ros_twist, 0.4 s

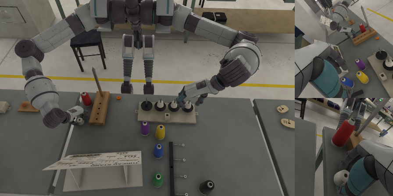R 620 -320 788, -1 -1 -100, -86 50 0, 33, tips 21 29 153, 34 81 155, 9 83 155. L 684 315 1126, 1 0 -100, -8 100 0, 46, tips 21 -25 153, 34 -91 155, 9 -92 154. Base. Camera 1183 134 1850, -58 -2 -81, -5 100 0

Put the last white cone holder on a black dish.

right_twist: {linear: {x: 0.000, y: 0.000, z: 0.000}, angular: {x: 0.00, y: 0.00, z: 0.00}}
right_gripper: {position: 0.016}
right_thumb: {thumb_x: 0.002, thumb_y: 0.015, thumb_z: -0.004}
right_index: {index_x: 0.000, index_y: -0.003, index_z: -0.002}
right_middle: {middle_x: -0.001, middle_y: -0.007, middle_z: -0.003}
left_twist: {linear: {x: 0.000, y: 0.000, z: 0.000}, angular: {x: 0.00, y: 0.00, z: 0.00}}
left_gripper: {position: 0.046}
left_thumb: {thumb_x: 0.000, thumb_y: 0.000, thumb_z: 0.000}
left_index: {index_x: 0.000, index_y: 0.000, index_z: 0.000}
left_middle: {middle_x: 0.000, middle_y: 0.000, middle_z: 0.000}
cmd_vel: {linear: {x: 0.000, y: 0.000}, angular: {z: 0.000}}
